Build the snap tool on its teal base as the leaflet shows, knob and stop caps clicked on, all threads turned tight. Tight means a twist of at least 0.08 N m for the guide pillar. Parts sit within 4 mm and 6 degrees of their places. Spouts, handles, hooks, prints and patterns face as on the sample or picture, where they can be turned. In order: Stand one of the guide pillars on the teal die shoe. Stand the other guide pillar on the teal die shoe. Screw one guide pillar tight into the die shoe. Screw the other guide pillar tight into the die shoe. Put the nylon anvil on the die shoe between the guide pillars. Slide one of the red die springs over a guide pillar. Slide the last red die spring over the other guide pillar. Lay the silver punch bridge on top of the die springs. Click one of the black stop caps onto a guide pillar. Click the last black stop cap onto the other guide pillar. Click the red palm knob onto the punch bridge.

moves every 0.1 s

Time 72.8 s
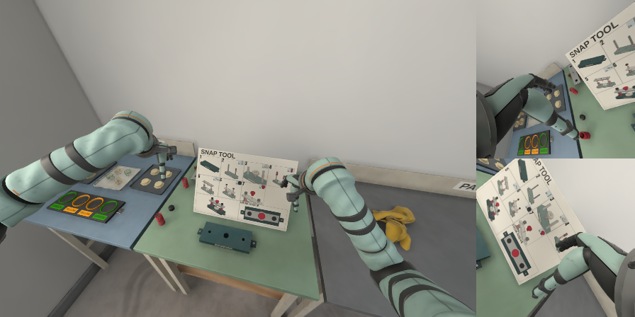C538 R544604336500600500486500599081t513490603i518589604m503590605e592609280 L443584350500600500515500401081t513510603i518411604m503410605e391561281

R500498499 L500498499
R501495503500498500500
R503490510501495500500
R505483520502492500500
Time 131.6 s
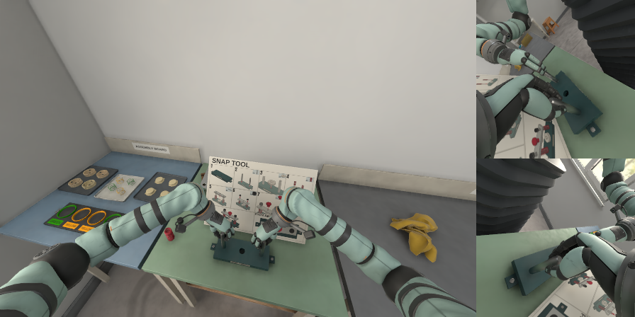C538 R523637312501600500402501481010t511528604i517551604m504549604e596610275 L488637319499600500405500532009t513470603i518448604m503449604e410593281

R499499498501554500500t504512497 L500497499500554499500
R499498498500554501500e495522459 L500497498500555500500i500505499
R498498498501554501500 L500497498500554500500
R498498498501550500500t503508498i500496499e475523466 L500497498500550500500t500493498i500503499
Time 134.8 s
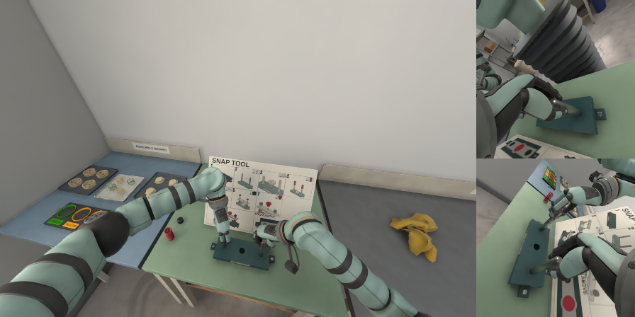C538 R522637312500600500415500552012t511526604i518552605m503550604e594619257 L488637319500600500452500588014t514474604i518448604m503448604e429583293

R499498499500448500500t501498500i500503500m500503500 L499499498500448500500i500498500m500498500
R499498500500447500500e507477539 L498499499500446500500t500499500i500500501
R500498500500447501500i500501500 L498499499500446500500t500498500i500501500e462517475
R500497499500446501500m500502500 L499499498500446500500t500499500
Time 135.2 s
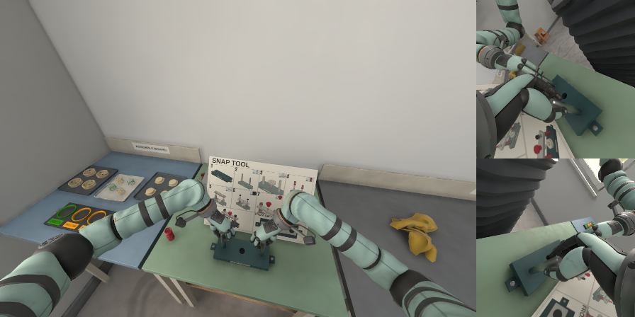C538 R522637312500600500403500474017t511524604i518554605m503552604e598609272 L488637319499600500403499525014t513473604i518447605m503446604e412589284

R500498499500446500500t501499500i500501500m500503501e483481543 L499499498501446500500t500502500i500499500m500499500
R500498499500446500500t502503500i500499500m500499501 L499499499501447499500t499500501i500500501m500501501e480511479
R499498499499446500500t501505500i500497500m500497501 L500499499500447499500t499498501i500498501m500503501
R499498500500450499500m500495500 L500498499500450499500m500504501e502522484
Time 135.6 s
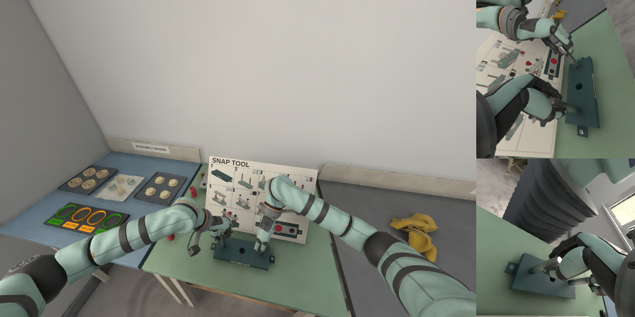C538 R522637312499600500453499412014t513526605i518552605m503552605e590601290 L488637319499600499415499447014t513473604i518446605m503447605e403595275

R500498500500469499500t500499500i500496500 L500498500501468499500t500499500i500501500m500500499
Rt500503499i500499500m500499500 Lt501497499i500504499m500500499
R500498498500499500500t501508498i499497499m500499499 Lt501491497i500509498m500503499
R500499499t501507498
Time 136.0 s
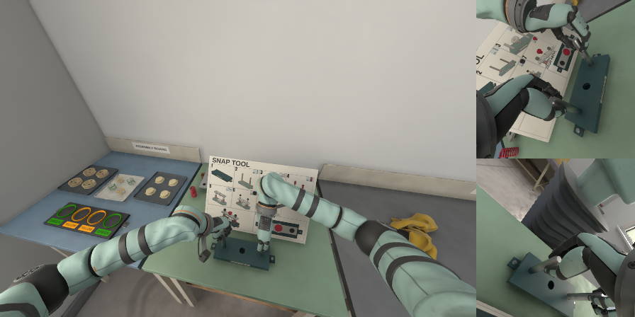C538 R522637312500600500470499405011t513527604i518552605m503549605e586597296 L488637319500600500426500432010t513471604i518448605m503449605e404599272

R500499499i500497499 Lt500495499i499505499m500502500
Lt501494498i499505498
R500499498500501500500t500505499 L499499498500501500500t501493498
R500499498500506500500t500506499i500496499 L499499498500505500500t501492498i500506499
R500498498500524500500 L500499498500524501500i500507498m500501499
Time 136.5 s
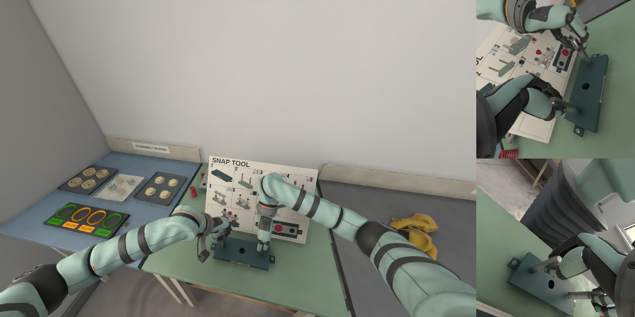C538 R523637312500600499466499406010t512527604i518551605m503549604e587597295 L488637319500600500424500435010t513471604i518447605m503450605e404598272

R500498499501543500500t501507498m500499500e519518471 L500499498500544501500
R500499499500552500500t502509498i499496499 L500499499500552500500m500502499e505479519
R500499498500554500500t503510497i499495498 L500499499500553499500t501492497i499508497m500503499
R500499498500554500500t503511497i499494498m500498500e517520459 L500498499500554499500t501491497
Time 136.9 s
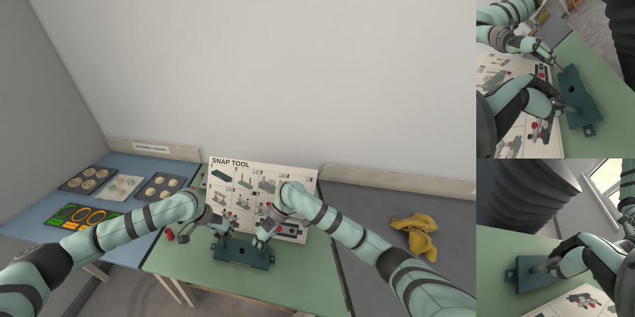C538 R522637312500600500412500452009t511528604i518551605m503548604e596605280 L488637319500600500400499502009t513470604i518448605m503450604e405590280

R499499498500554500500t504512496i500494498m500498499 L500498498500554500500t501490496
R499499498501554500500e506520460 L500498498500554500500i500508498
R499498498501554500500e497522460 L500498498500554500500
R498498498501554501500 L500498497500553500500
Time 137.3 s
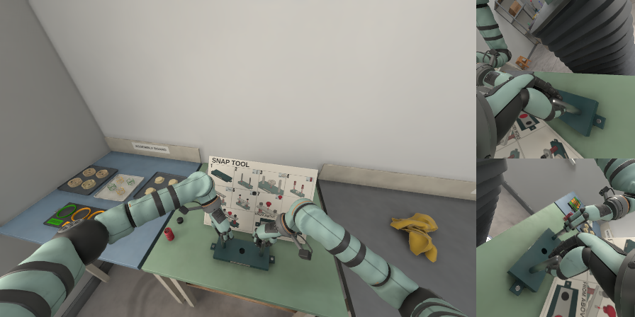C538 R523637312501600499405501531008t511529604i518551605m503548604e599614263 L488637319500600500434500575009t512471604i518449605m503450604e421584290

R498498498501550501500t503509498i499495499e478525467 L500498497500550500500t501492498i499505499
R498498498501531500500t501503499i500498499m500499500 L499498498500530500500t500497500i500501500m500501500
R498498499501506500500t500499500i500501500m500501500 L499498498500505501500t500499500i500498500m500499500
R498498499500478500500i500501500m500502500 L499498497501478501500t499500499i500498499m500498500
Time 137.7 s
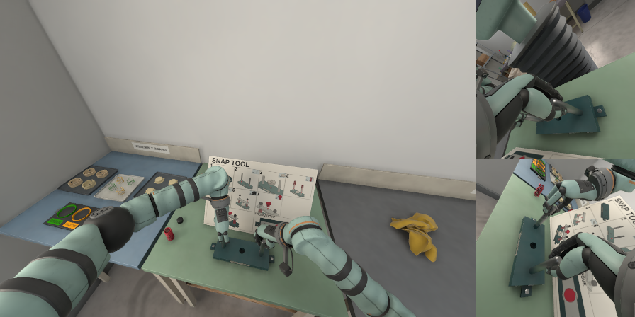C538 R522637312500600500428500569010t510527604i518551605m503548604e593620255 L488637319500600499472501596011t513473605i518449605m503450604e432581294

R498499499500457500500t501499500i500502500m500503500e522477530 L499499498501457501500t500501499i500497500m500497500
R499498499500448500500t501498500i500503500m500503500e515476535 L499499499500448500500t500501499i500497500m500496500
R500498499500446500500t500498500m500503500 L499499498500446499500
R499498500500447500500i500501500e496479541 L498499499500446499500e460515475
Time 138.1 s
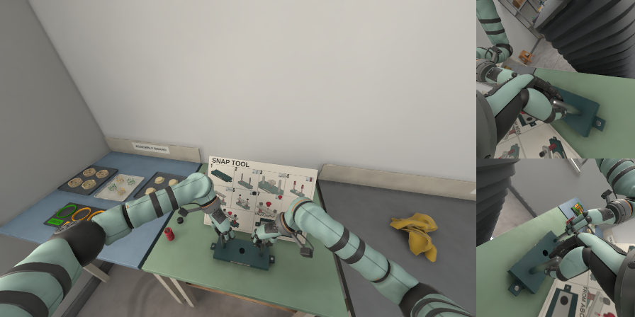C538 R522637312500600500400500504016t511525604i518554605m503551604e600610269 L488637319499600500416499554016t512475604i518446605m503447604e415586288

R499498500500446500500t500499500m500502500 L499499499500445500500t500501500i500499500
R499498499500446500500t501499500m500502501e482481542 L499499498500445500500m500499501
R500498499499446500500t502504500i499498500m500499501 L499499498501446499500t500499501i500502500m501501501e479510480
R500498499499446500500t502505500i499496500m500497501 L501498498501447499500t500497501i500504501m501504501
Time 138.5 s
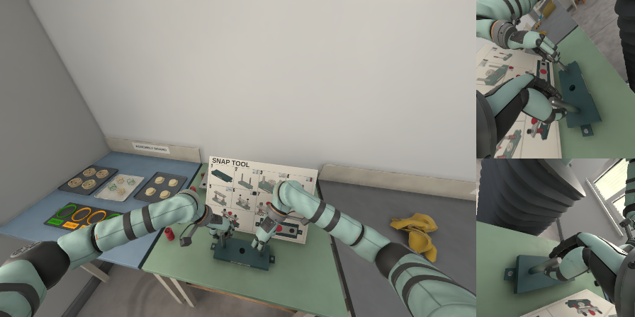C538 R522637312500600500429500429017t511524604i518554605m503553605e594602287 L488637319499600500404498474017t512475604i518445605m503446605e402590278

R500498500500450500500t501505500m500496500 L501497499501451499500i499500500m500505500e501522485
R500498500500470500500t501501500i500499500m501500500 L500497499501470499500t501499500i500501500m500501500
R499498499500495499500t500505498i500499499m500500499 L499498499501494499500t501497499i500503499m500500499
R499499498501522499500t501509497i500495498m500499499 L500499498500522500500t501493497i500506498m500501498
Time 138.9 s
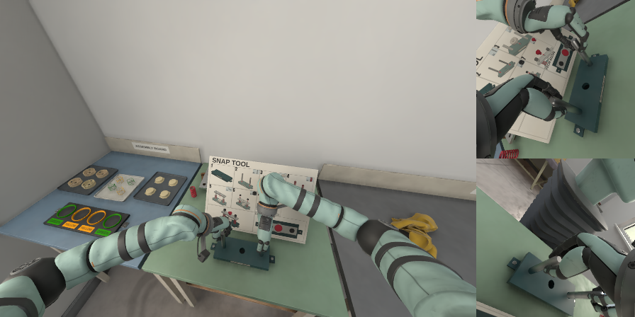C538 R523637312500600499466499406013t513526605i517552605m504551605e587596295 L488637319500600500424500435013t513472604i518446606m503448605e403596274

R500499498501543500500t501512496i500493498m500497499e520519471 L500499498500544501500t501490496i499508497m500503498
R500499498500552500500t501510497i500495498 L500499499500552500500e506479518
R500499498500554500500t502511496i500495498 L500498499500554499500i499508498
R499498498500554500500t503511497e519519460 L500497499500554499500t500492498i500507498
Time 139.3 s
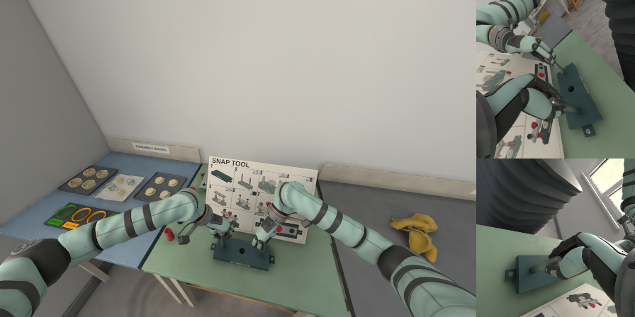C538 R522637312500600500412500452009t511528604i518551604m504549604e597604281 L488637319499600501400499502009t513470603i517448605m503449604e404587281

R499498498500554500500 L500497499499554500500
R499498498501554501500e507519460 L500497499499554500500
R499498498501554501500i499495499 L500498498500553500500
R498498498501554500500e487524464 L500498498500553500500
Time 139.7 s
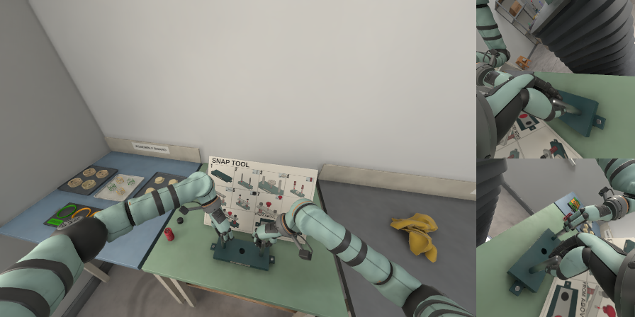C538 R523637312500600500405500531009t511528604i518551604m504549604e600612264 L488637319500600500433500575009t513471604i518449605m503450604e421583291

R498498498501550500500t503508498i499496499 L500498498500550500500t501492498i500504499
R498498499501531501500t501503499i500499499 L500498498500530500500t500497499i500501500m500501500
R498498499500506501500t500499500i501500500m500501500 L499498498501505501500t499500499i500498500m500499500
R498498499500478500500i501501500m500502500e512489515 L499498498501478501500t498500499i500497500m500498500
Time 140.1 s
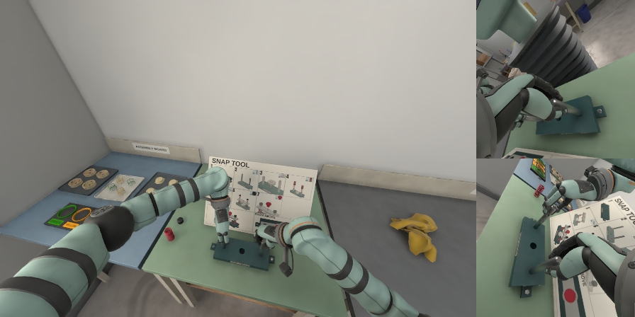C538 R522637312499600500428500569011t510527604i518551604m504549604e595619256 L488637319501600500472500596011t514473604i518450605m503450604e432580295

R498499499500457499500t501499500i500502500m500503500 L499499498500457501500t499500499i500497500m500497500
R499499499500449500500t501499500i500503500e515475535 L499499499500448500500t499500500
R500498500500447500500t500499500i500501500 L499499499500446500500
R500498499500446500500i500499500m500501500e495480539 L498499499500446500500
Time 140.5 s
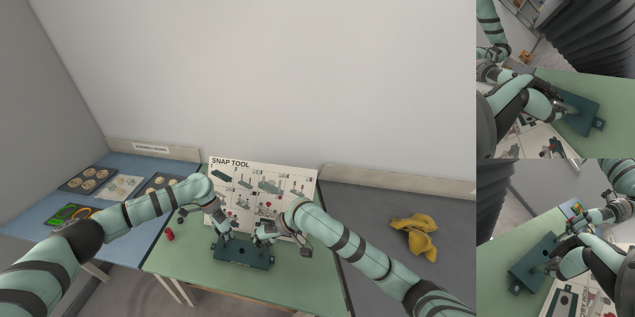C538 R522637312500600500400500504015t511525604i518554605m504552604e602608270 L488637319499600500415499553015t512475604i518447605m503447604e415585288

R500498499500446500500t501503500i499500501m500499501 L498499499501446499500t500499501i500500501m500500502
R499498499499446501500t502505500i499498501m500497501e480483541 L499498499501446499500t500496500i500503500m500503501e470507480
R499498499499450500500i500497501 L500498499500450499500t500496500i500503500
R499498500500470500500t501503500i500499500m500501500 L500498499500470499500t500498500i500501500m500500499
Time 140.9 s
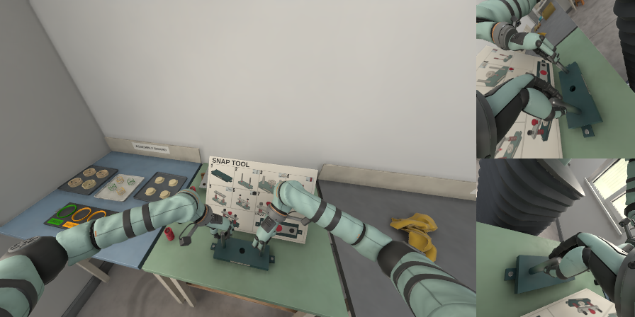C538 R523637312499600500427500432012t513526605i518552606m504550605e595601287 L488637319499600500403499476012t512472604i518448605m503448605e402587280

R499498500500495500500t500507498i500498499m500500499 L500498499501495499500t501495498i499503499m500501499
R500498498500522499500t500511496i499495497m500499498 L500499499500523500500t502490497i499505498m500502499
R500499498500543499500t500512496i499493497m500498499e517515469 L499499499500544500500t501491497e517494514
R500499498500552500500t501513496i500493498m500497500 L500498499500552500500i500506498
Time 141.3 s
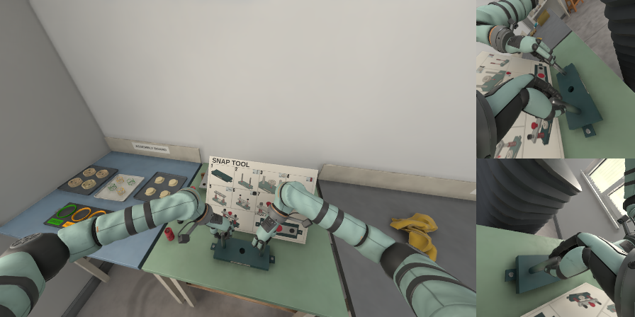C538 R523637312500600500412500452010t512528604i517551605m504549604e598603282 L488637319499600500400499502009t513470604i518447605m503449605e404585282

R499498498500554500500e514518461 L501498498500554500500t500492497i500508498m500502499
R498498499501554500500t503512496m500498499 L500498498500554499500t500491497m501503499
R498498499501554500500t504512496m500498499e500521463 L500497498500554499500t500490497
R498498498501554501500 L500497498500554500500
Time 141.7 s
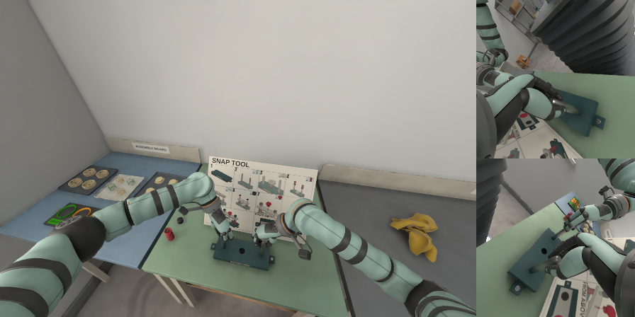C538 R522637312501600500405501531009t512528604i518550605m503548604e601611265 L487637319500600500433500574009t513471604i518449605m504449605e420582291

R499498498501550501500t503510497i499495498e480527469 L500498498500551500500t500492498i499504499
R498498499501530501500t501503500i500498500m500499500 L500498498500531500500t500497499i500501500m500501500
R498498499501506500500t500499500i500501500m500501500 L500498498500506500500t500500499i500499500m500499500
R498498499500479499500t500499500m500502500 L500498498500479500500t500500499i500498500m500498500
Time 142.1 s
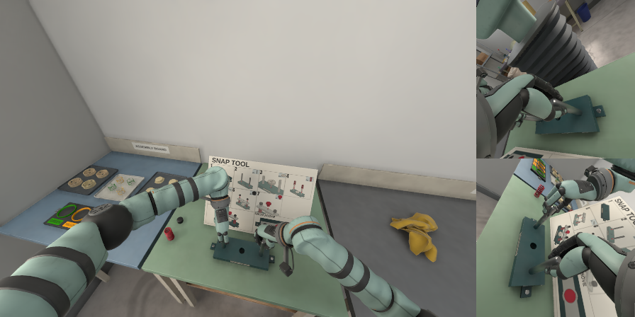C538 R522637312500600500428500569010t511527605i518551605m503548604e596618257 L488637319500600500472500596011t513473604i518449605m504449605e431579295

R498499499500457499500t500499500i500502500m500503500e520475528 L499498498500457500500t500501500i500497500m500497500
R499498499500448500500t500498500i500503500m500503500e514474533 L499498499500448500500i500497500m500497500
R500498499500447501500t500498499i500503500m500503500 L499499499500447500500
R500498500500447500500t500498499e494480538 L499499498500447499500
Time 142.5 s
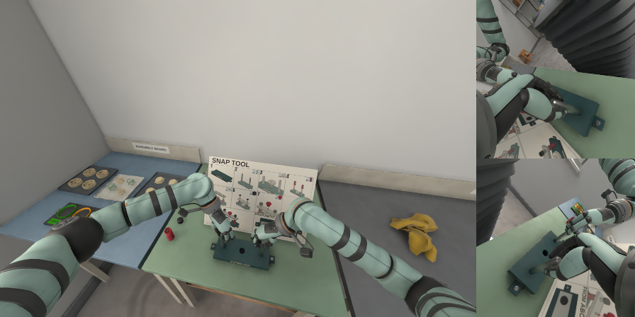C538 R522637312500600501400500504016t511524605i518554605m503552604e603607271 L488637319499600500415499553015t513474604i518446605m504446605e414583289

R500498500499446500500t501505500i499498500m500499501 L499498499500446499500t500497500i500501500m500502500
R499498499499446500500t501505500i499496500m500497501e478484541 L499499499500446499500t500496500i500503500m500504500e470503482
R499498499500450500500 L499499498500450499500
R499498499500469500500t501502500i500500499m500500499 L500498498501470498500t500499499i499500500m500499500
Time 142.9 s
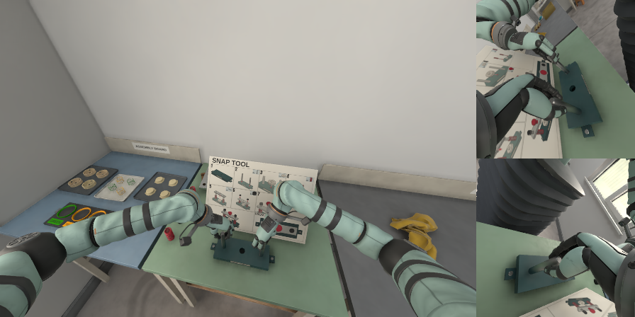C538 R523637312499600500427500432012t512526605i517552605m503550605e595600287 L488637319499600500403499476011t513472605i518447605m504448605e401584281

R499498499500489500500t501506498i500498499m500500499 L500498499501490499500t501495498i499502499m500500499
Rt501510497i500494498m500499499 L500498499t501490496i499505498m500502498
Rt501512496i500493498m500498499 L500498499500500500500t501491497m500502499
Rm500497499 Lt500494499i500504499
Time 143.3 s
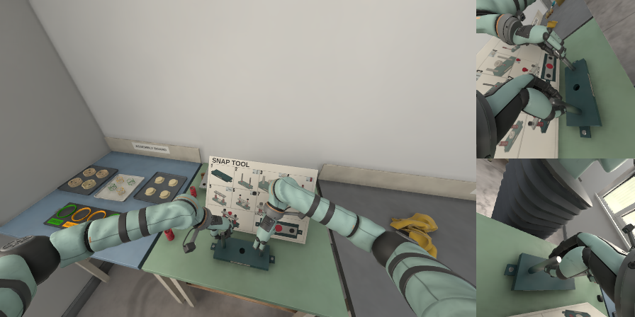C538 R522637312499600500434500425010t513528604i518551605m503549604e594599289 L488637319500600500405500468010t513470604i517447605m504448604e400585280

L500498499500501500500t500494498
R499498498500505500500 L500498499500506500500m500501500
R499499498500524500500 L499499499500524500500e508496507
R499499498500544499500 L499499499500543500500
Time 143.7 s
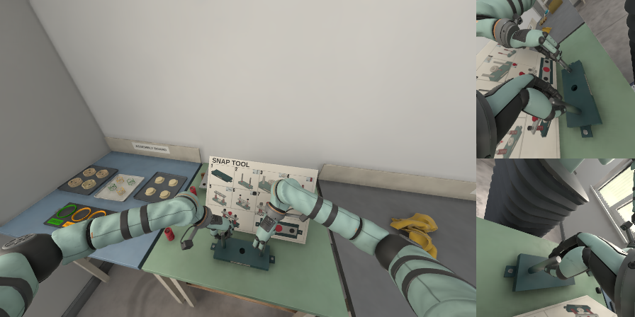C538 R522637312500600500423500437009t512528604i518551605m503548604e596600286 L488637319500600500401500484010t513470603i518447605m504448604e402584282

R500499498500552500500e520516463 L500498499500552500500t500493498i500505498m500502499
R500499498500553501500 L501498499500554500500t500492498i500506498
R499498498500554500500e510519462 L501498498500554500500t500491497i500507498m500503499
R499498498501554500500 L500498498500554500500i499506499
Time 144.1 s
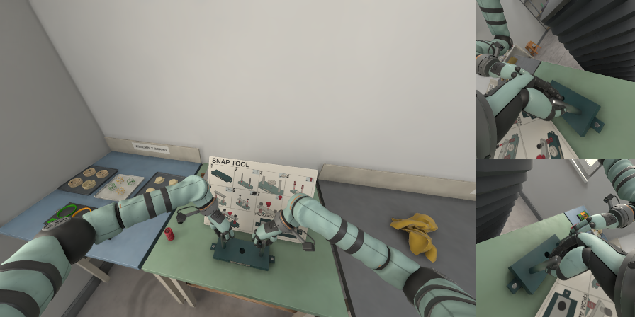C538 R523637312501600500401501511009t511528604i518551604m503548604e603607270 L488637319500600500420500560009t513471604i518449604m503449604e415582290

R499498498501554500500e490525466 L500498498500554500500t500490497i499505499
R498498498501550501500t503509498i499496499 L500498498500550500500t500492498i500503499m500501500
R498498499501531501500t501503500i500499500 L500498498500530501500t500497499i500501499
R498498499501506500500t500499500i500501500m500501500 L500498498500505501500t500500499i501499500m500499500
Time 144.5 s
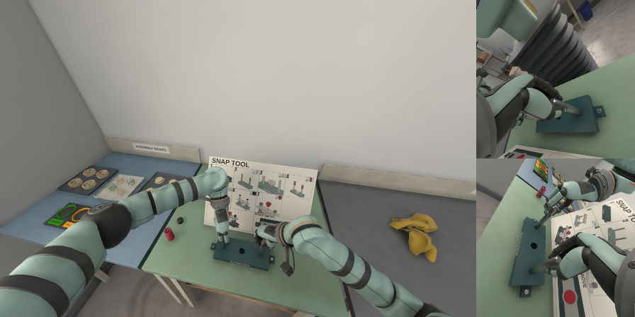C538 R522637312500600500429500570009t510527604i518551605m503548604e598616259 L487637319501600500473500596010t514472604i518449604m503449604e432578295

R498498499500479500500i500501500m500501500 L499498498500478501500t499500500i500498500m500498500
R499499499500457500500t501499500i500502500m500502500e519476526 L499499498500457501500t499501500i500497500m500497500
R500499499500448500500t501498500i500503500m500503500 L499499498500449500500i500498500m500498500
R499498499500447500500i500502500e502477536 L499499498500446500500i500501500
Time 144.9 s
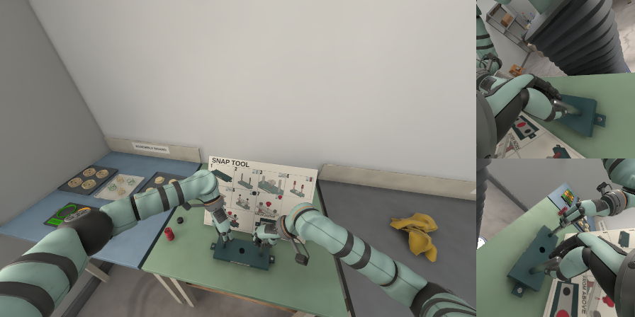C538 R522637312500600500403500524014t511525604i518553605m503550604e604607268 L488637319499600500428500570015t513474604i518447604m503447604e419581291

R499497499500447500500i500499500 L498499499500446500500t500499499i500501500
R500498499500446500500t502504500i500499501m500500502e484484538 L498499499501446499500t500497500i500500501m500501501
R500498499499446500500t502505500i500497500m500498501 L499499498501446499500t500497500i500502501m500503501e470502482
R499498499499450500500i500496500m500497501 L500498498500451499500i500498501m500504501
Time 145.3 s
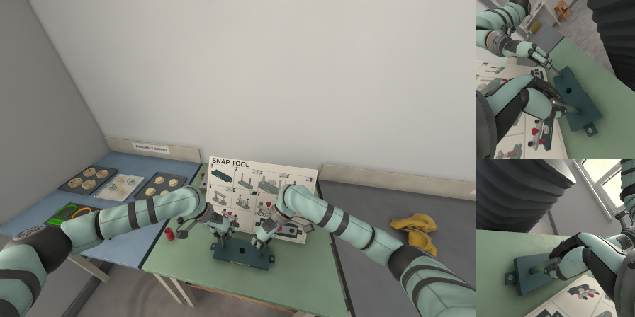C538 R522637312500600500416500446014t512526605i518552605m503551605e599600285 L488637319499600500400499494013t513472604i518447605m503447605e403582284

R499498500500470500500t501504499i500499500m500501500 L500498499500471499500t500499500i500501500m500499500
R500499499500495500500t501508497i499497499m500500499 L500498499500495499500t500495499i499504499m500500499
R500499498500522500500t501512496i499494498m500499499 L500499498500522500500t501491497i499507498m500501498
R500499498500543500500e519514471 L500499499500543500500t500495498i500504498m500501499e517497512
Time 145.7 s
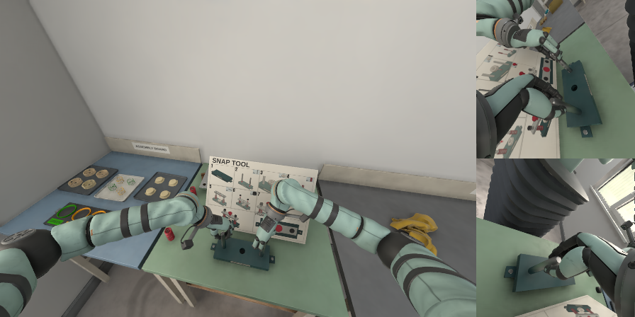C538 R523637312500600500422500437011t513527604i517551605m503550604e598599287 L488637319499600500401499484010t513470604i518447606m503448605e402582283

R500499498500552500500t501512496i500493497m500498499 L500499499500552500500i500505499m500502500
R499498499500554500500e517515463 L500498498500554499500t500495499i500505499
R499498499500553500500i500493498 L500498499500554499500t500493498i499505499m500503500
R499498498500554500500t503511497e502520466 L500498499500554500500t500491497i500505498
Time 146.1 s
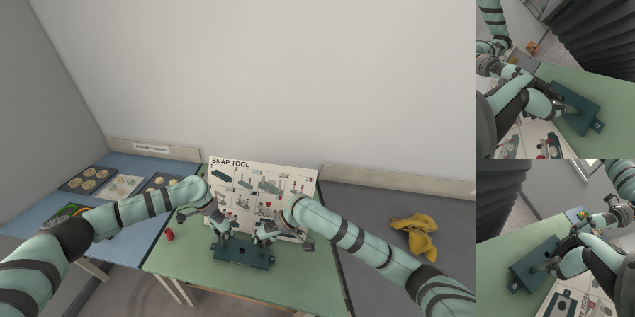C538 R523637312501600500401501511009t511528604i518551605m503549604e605605272 L488637319500600500420500560010t514471604i518449605m503449605e415581290

R498498498501554500500 L500498498500554501500t500490497i500505498m500503499
R498498499501550501500t503508498i499495498e481529471 L500498498500550500500t500492498i500504499m500502499
R499498499501531501500t501503499i500499499 L500498498500530500500t500497499i499500500m500500499
R499498499501506500500t500500499i500501500m500501500 L500498498500506501500t499500500i500498501m500499500
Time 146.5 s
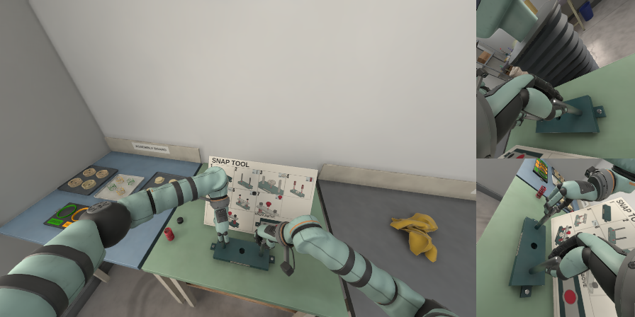C538 R522637312500600500429500570010t511527604i518551605m503549604e599615260 L487637319501600500473501596009t515472604i518450605m503450605e431578295

R498498499501478499500t500499500i500502500m500502500 L500498498500478501500t499501500i500497501m500498501
R499498499500457500500t501499500i500502500m500503500e518473526 L500499498500457501500t499501499i500497500m500497500
R499498499500449500500t501499500i500503500m500503500 L499499499500449500500t499501499i500497499m500496500
R499498500500447500500t500499500i500502500e502477535 L499499499501447500500t500501500i500498500
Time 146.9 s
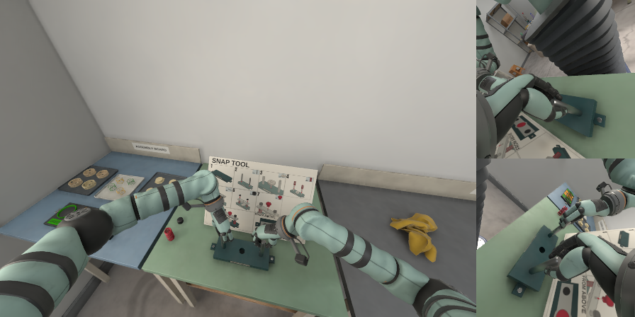C538 R522638312501600500403500524014t511525604i518553605m503552604e605606269 L488637319499600500428500570015t514474604i518447605m503446605e419580292

R499498500499446500500 L499499498501446500500t500501500i500498500
R500498499499446501500t501502500i499499500m500500501e483485538 L498499498500446499500t499499500i500501500m501503500
R500498499500446501500t501505500i499497500m500498501 L498499499500446499500t499496500i500504500m501505500
R499498499500450500500m500497501 L499498499500450499500
